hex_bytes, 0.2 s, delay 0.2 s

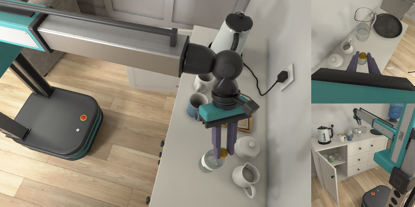R 214 589 144, 15 82 -56, -97 0 -25, 31. Camera 1612, 1 89 46, 100 -2 0

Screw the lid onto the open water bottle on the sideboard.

800800800800800800A47
